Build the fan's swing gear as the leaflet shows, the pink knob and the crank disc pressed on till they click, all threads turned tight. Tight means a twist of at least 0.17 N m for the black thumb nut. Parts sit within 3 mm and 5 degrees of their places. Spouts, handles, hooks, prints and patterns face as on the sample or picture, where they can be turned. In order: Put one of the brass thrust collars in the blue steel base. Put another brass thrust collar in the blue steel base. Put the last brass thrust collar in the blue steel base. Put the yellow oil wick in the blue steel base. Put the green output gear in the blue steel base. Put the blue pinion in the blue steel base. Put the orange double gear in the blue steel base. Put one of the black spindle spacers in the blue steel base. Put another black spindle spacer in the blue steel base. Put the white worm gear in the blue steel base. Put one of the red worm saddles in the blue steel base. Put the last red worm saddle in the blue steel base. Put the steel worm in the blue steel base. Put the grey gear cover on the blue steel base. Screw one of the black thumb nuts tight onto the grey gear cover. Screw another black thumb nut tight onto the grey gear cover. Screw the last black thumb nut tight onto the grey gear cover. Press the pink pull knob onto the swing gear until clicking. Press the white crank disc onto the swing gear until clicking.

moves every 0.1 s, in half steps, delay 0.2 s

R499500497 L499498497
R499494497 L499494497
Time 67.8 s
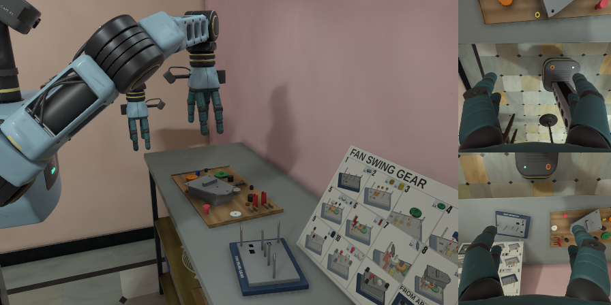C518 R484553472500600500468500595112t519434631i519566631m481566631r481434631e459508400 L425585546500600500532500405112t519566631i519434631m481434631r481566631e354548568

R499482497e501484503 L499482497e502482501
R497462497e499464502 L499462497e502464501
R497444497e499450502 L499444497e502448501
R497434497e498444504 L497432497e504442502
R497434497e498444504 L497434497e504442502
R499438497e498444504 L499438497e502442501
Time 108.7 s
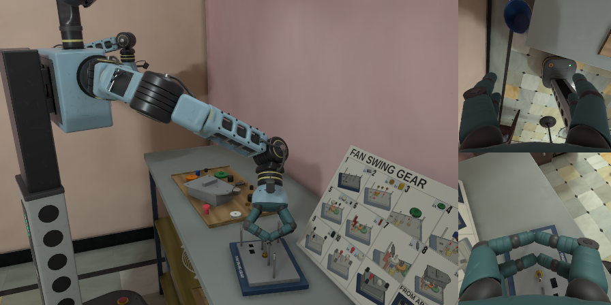C518 R521614434494577436400500509000t519493610i519507610m481510609r481495609e461533449 L392564658500600500558500418112t519566631i519434631m481434631r481566631e317527659

R492488585500488500500
R492492615500484500500t500499500i500501500
R489496634500482500500t500501500
R488500642500482500500t500501500
R487504648500482500500e551504548
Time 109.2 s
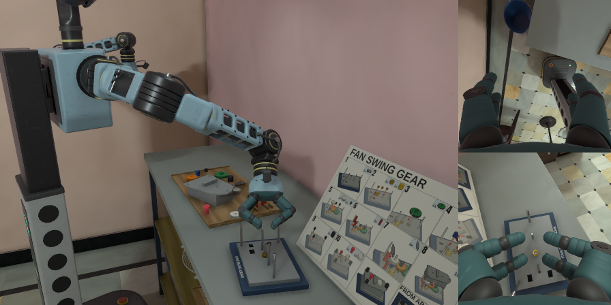C518 R520612448499577436400500502022t519481609i519519609m481518609r481482609e462533450 L391564658500600500558500418112t519566631i519434631m481434631r481566631e317527659

R488506650500480500500e557504561
R490506650500480500500
R489506648500480500500
R487508648500480502500
R487510648502480502500
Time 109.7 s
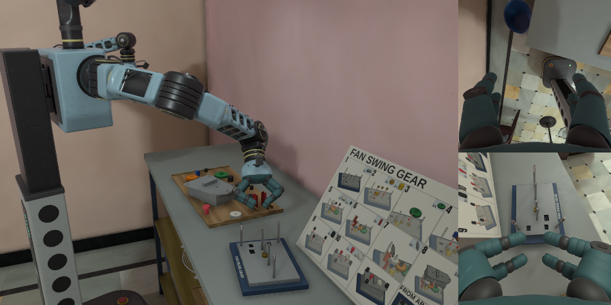C518 R518613478508576436401500489021t519482609i519518609m481518609r481482609e471534459 L392564658500600500558500418112t519566631i519434631m481434631r481566631e317527659

R487512648502480502500
R487512648502482500500e543516606
R487514648502480500500e538516615
R487514648500480500500e532514622
R487516648502480500500e522520624
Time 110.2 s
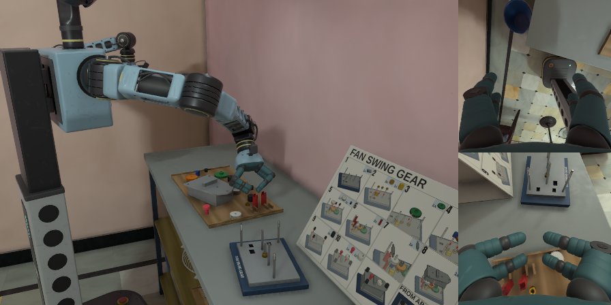C518 R517615508516576437403500476021t519482609i519518609m481518609r481482609e482537477 L391564658500600500558500418112t519566631i519434631m481434631r481566631e317527659

R487516648502480500500
R487518648502480500500
R487522648502480500500
R487524648502480500500
R489526644502480500500
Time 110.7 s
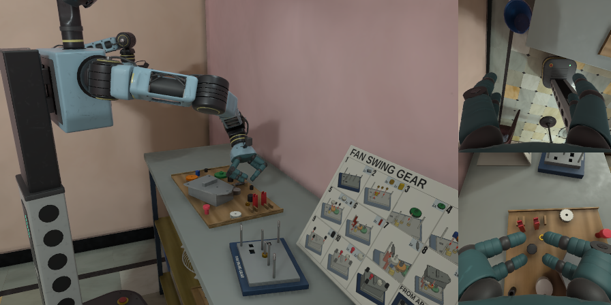C518 R515619538524576440407500463021t519482609i519518609m481518609r481482609e486541502 L391564658500600500558500418112t519566631i519434631m481434631r481566631e317527659

R488530640502480500500
R490532619502482500500
R491534589
R495528554502492498500
R498518525
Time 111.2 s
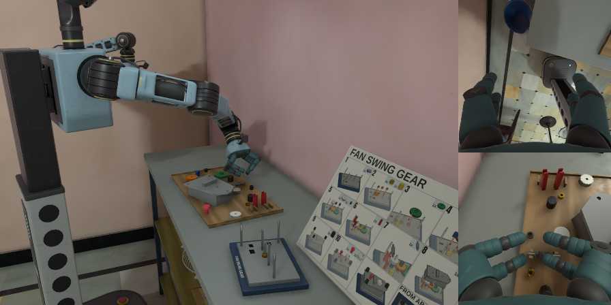C518 R513625566531576443413499452021t519482609i519518609m481518609r481482609e479548528 L391564659500600500558500418112t519566631i519434631m481434631r481566631e317527659

hold
R502502500502498500500
hold
hold
hold
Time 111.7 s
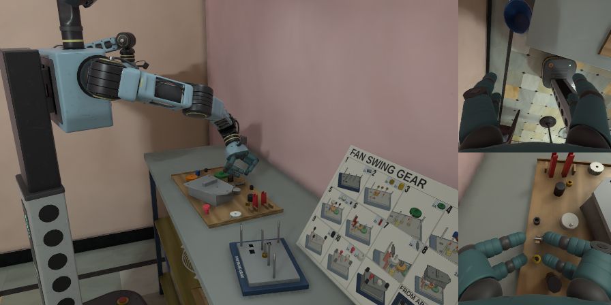C518 R513628571533576444414500449021t519482609i519518609m481518609r481482609e474552536 L391564658500600500558500418112t519566631i519434631m481434631r481566631e317527659

hold
hold
R499500494
R501500494
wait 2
R499498496
hold
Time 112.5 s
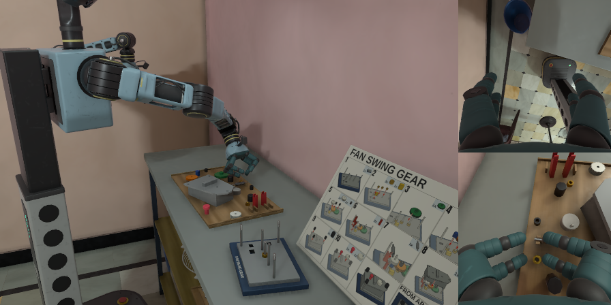C518 R513628571533577445414500449021t519482609i519518609m481518609r481482609e474551535 L391564658500600500558500418112t519566631i519434631m481434631r481566631e317527659

hold
R497504496
R493510497
R491516497
R491520497
R493524497
R495528497
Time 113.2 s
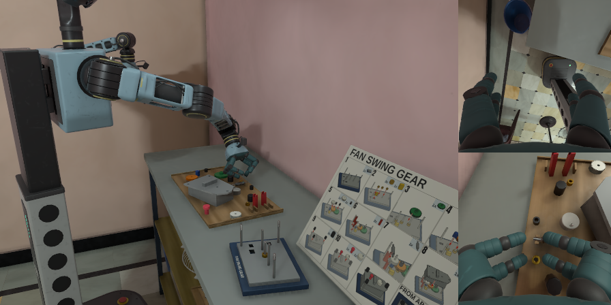C518 R512629571533577445414500449021t519482609i519518609m481518609r481482609e474552536 L391564658500600500558500418112t519566631i519434631m481434631r481566631e317527659

R497524496
R499518496
hold
hold
hold
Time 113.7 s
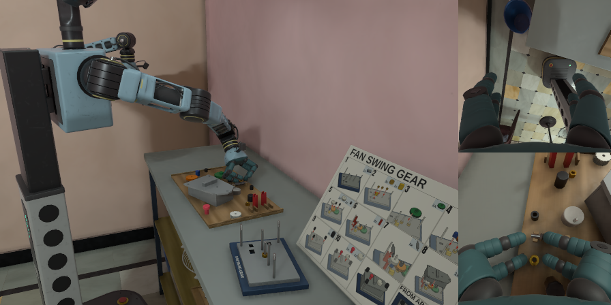C518 R512634571533577445414500449021t519482609i519518609m481518609r481482609e472555537 L391564659500600500558500418112t519566631i519434631m481434631r481566631e317527659

Rm500500501
Rr500500501
hold
Rt500505500i500495500m500496501r500504501
hold
Rt500505500i500495500
Rt500505500i500495500m500495500r500505500
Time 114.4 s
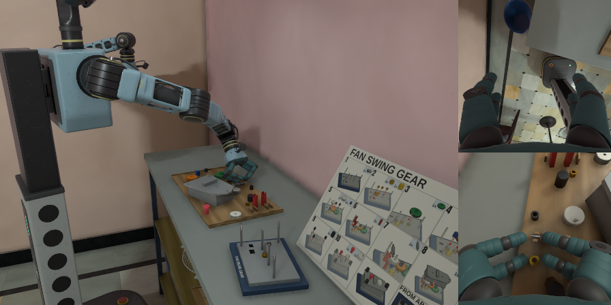C518 R512634571533577445414500449016t519484609i519516609m481518609r481482609e472555537 L391564658500600500558500418112t519566631i519434631m481434631r481566631e317527659

Rt500505500i500495500m500495500r500505500
Rt500505500i500495500m500495500r500505500
Rt500505500i500495500m500495500r500505500
Rt500505500i500495500m500501500r500499500
Rt500499500i500500499m500499500r500501500
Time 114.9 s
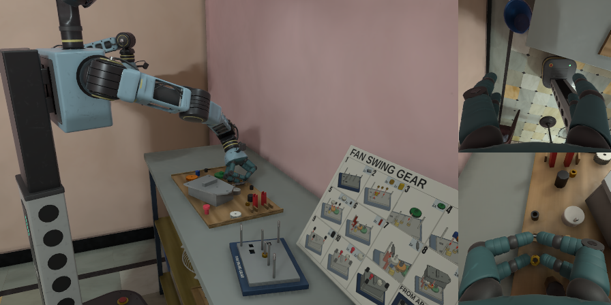C518 R512634571533577445414500449003t519491609i519510609m481515609r481486609e472555537 L391564658500600500558500418112t519566631i519434631m481434631r481566631e317527659

Rt500499499i500500499m500499499r500501499
Rt500499499m500498500
R500502498
R500500498
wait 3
R499500496
R499496496
R499490496
R499482496
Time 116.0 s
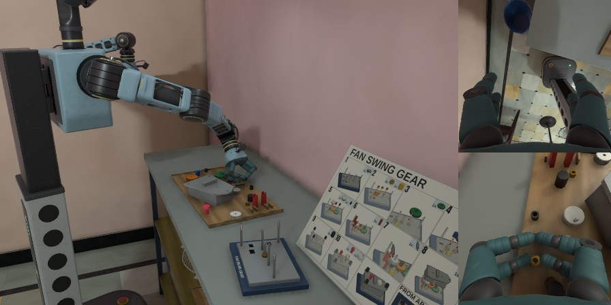C518 R512634571533577445414500449000t519493608i519508609m481515609r481487609e472555537 L391564658500600500558500418112t519566631i519434631m481434631r481566631e317527659

R499476496
R499474496
R500478498e506482499
R500486498r500501500
Rr500501500
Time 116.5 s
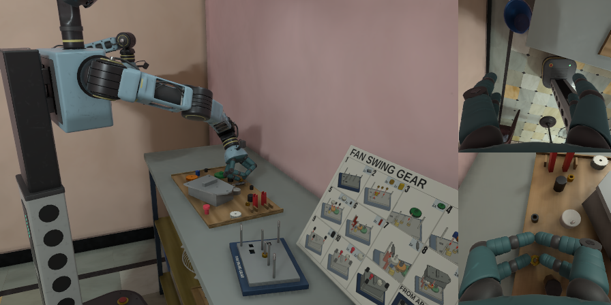C518 R512631571533577445414500449000t519493608i519508609m481514609r481487609e474553536 L391564658500600500558500418112t519566631i519434631m481434631r481566631e317527659

Rt500503500i500496500m500495500r500504500
hold
Rm500495500r500504500
Rt500493500i500507500m500504500r500496501
Rt500488499i500512499m500510500r500490500
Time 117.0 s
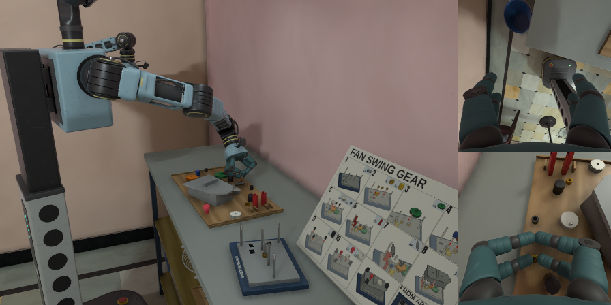C518 R512629571533577445414500449000t519494609i519507609m481510609r481490609e474551536 L391564659500600500558500418112t519566631i519434631m481434631r481566631e317527659

Rr500490500
Rt500493500r500494500
hold
hold
R499498496
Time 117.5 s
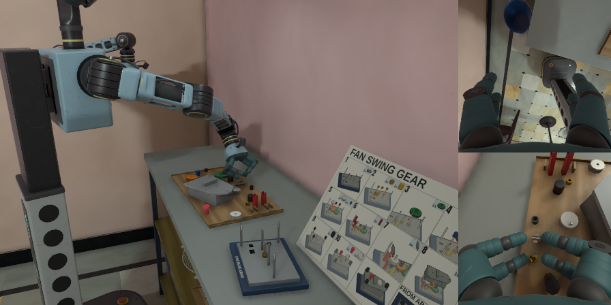C518 R512629571533577445414500449017t519483609i519517609m481517609r481483609e474551536 L391564659500600500558500418112t519566631i519434631m481434631r481566631e317527659

R499494496
R499490496
hold
R498494498
hold
hold
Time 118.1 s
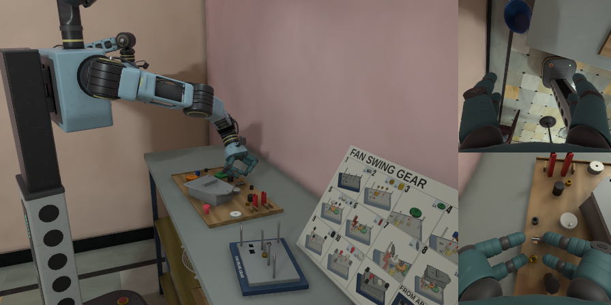C518 R512628570533577445414500449021t519481609i519518609m481519609r481482609e475551535 L391564659500600500558500418112t519566631i519434631m481434631r481566631e317527659

R499498496
hold
hold
hold
R502510500
R504522501
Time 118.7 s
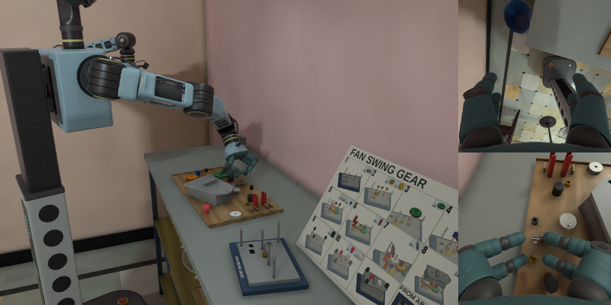C518 R512628570533577445414500449021t519481609i519518609m481519609r481482609e475551535 L391564659500600500558500418112t519566631i519434631m481434631r481566631e317527659

R502532500
R502532498
R500526498
R500520498
hold
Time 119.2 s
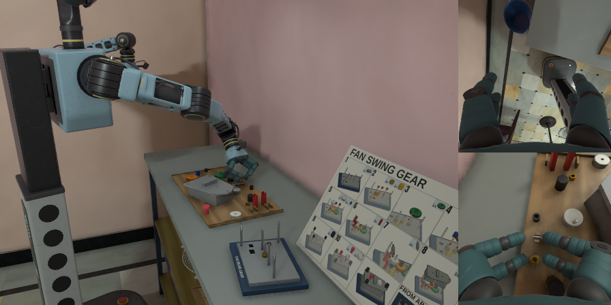C518 R512633571533576444414500449021t519481609i519518609m481519609r481482609e473553537 L391564659500600500558500418112t519566631i519434631m481434631r481566631e317527659

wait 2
Rr500499501
hold
Rm500499501
Rt500505500i500495500m500496501r500504501
hold
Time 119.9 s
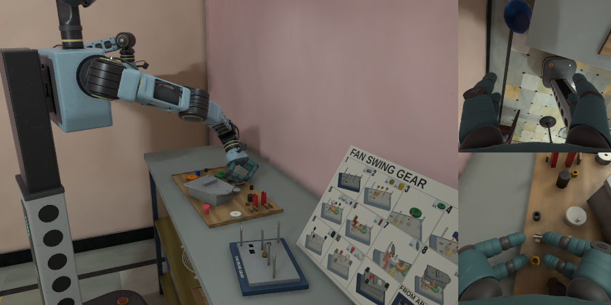C518 R512634571533577445414500449021t519481609i519518609m481519608r481482608e471555538 L391564658500600500558500418112t519566631i519434631m481434631r481566631e317527659

Rt500505500i500495500m500495500r500505500
Rt500505500i500495500m500495500r500505500
Rt500505500i500495500m500495500r500505500
Rt500505500i500495500m500495500r500505500
Rt500505500i500495500m500495500r500505500
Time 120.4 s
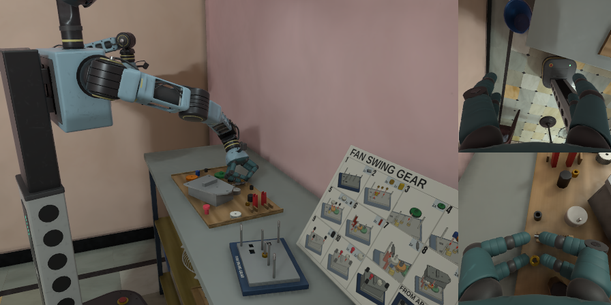C518 R513634571533577445414500449008t519488609i519512609m481515609r481484609e471555538 L391564658500600500558500418112t519566631i519434631m481434631r481566631e317527659

Rt500505500i500495500m500501500r500501500
Rt500501500i500499500m500499499r500501499
Ri500500499r500502498
R495504495t500499499m500498499
R495502495
Rr500503500
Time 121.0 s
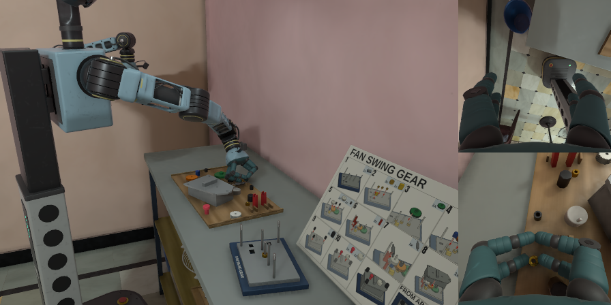C518 R513634571533577445414501449000t519493609i519508609m481512609r481484609e471555538 L391564658500600500558500418112t519566631i519434631m481434631r481566631e317527659

R497500496
hold
hold
hold
R497498496
R497492496
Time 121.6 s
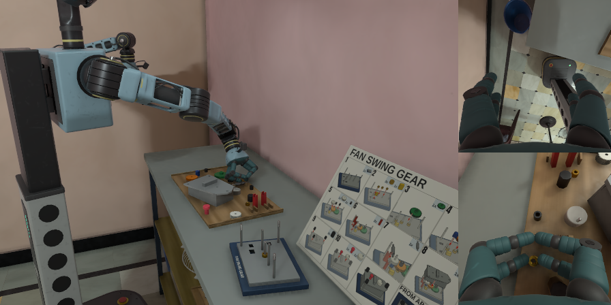C518 R513634571533577445414500449000t519493609i519508608m481512609r481484609e471555538 L391564659500600500558500418112t519566631i519434631m481434631r481566631e317527659

R497482494
R497474496r500502499
R499472496
R499478496
Rt500503501i500496501m500496501r500504501
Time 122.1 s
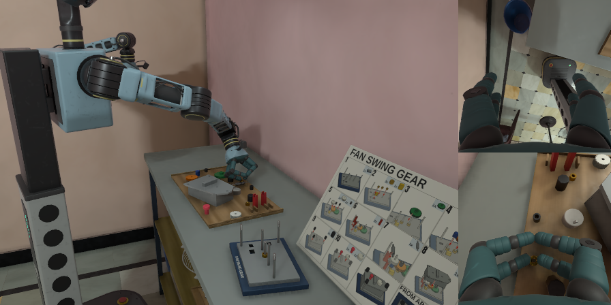C518 R512632571533577445414500449000t519493609i519508608m481511608r481486609e473553537 L391564659500600500558500418112t519566631i519434631m481434631r481566631e317527659

hold
R500496498t500503500m500496500r500505500
Rm500496500r500505500
Rr500505500
Ri500498498r500504500
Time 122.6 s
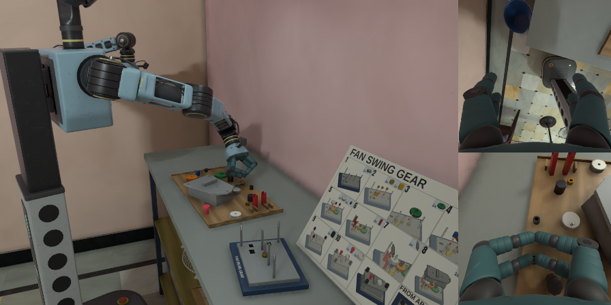C518 R512629571533577445414500449000t519494610i519506611m481507609r481491609e474552536 L391564659500600500558500418112t519566631i519434631m481434631r481566631e317527659

Rt500498499i500501499m500502500r500500499
Rt500492499i500508499m500508500r500493499
Rt500488499i500512499m500512499r500489499
hold
hold
Rr500497500
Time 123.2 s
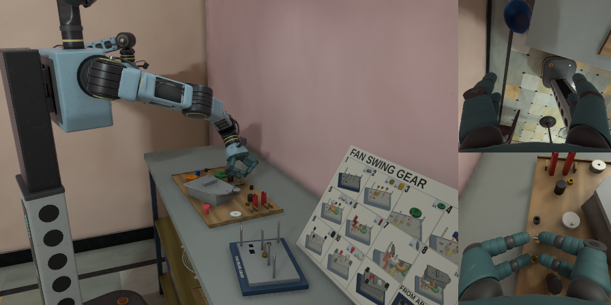C518 R512629571533577445414500449013t519485609i519514610m481514609r481486609e474552536 L391564659500600500558500418112t519566631i519434631m481434631r481566631e317527659

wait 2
R497494496
R499490496
hold
R499494496
hold
